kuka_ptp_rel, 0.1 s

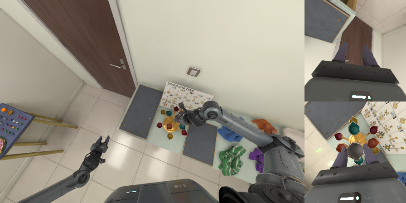R joints 21 55 -47 125 -70 -41 -87, 353 -208 337, 24 19 -95, 62 -79 0, 49. L joints -17 68 -63 110 38 -28 58, 273 361 216, 67 0 -74, 0 100 0, 47. Torso joints 747. Base. Head -6 69. Camera 216 -6 1054, 36 -4 -93, -10 -99 0

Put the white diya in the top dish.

R: PTP_REL {A1 -0.37, A2 -0.09, A3 -0.12, A4 -0.38, A5 0.73, A6 -0.30, A7 -0.54}
R: GRIP(39.5)
